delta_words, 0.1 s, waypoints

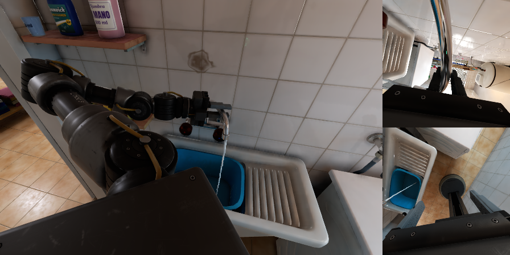R 294 186 77, 0 100 0, 38 0 -92, 110. L 120 315 473, 99 12 7, 13 -99 -1, 22. Camera 1493, 0 63 77, 100 0 0

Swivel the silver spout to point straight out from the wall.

R right 0 L left 49 up 1 near 8 tipnear 1 cw 16 close 22
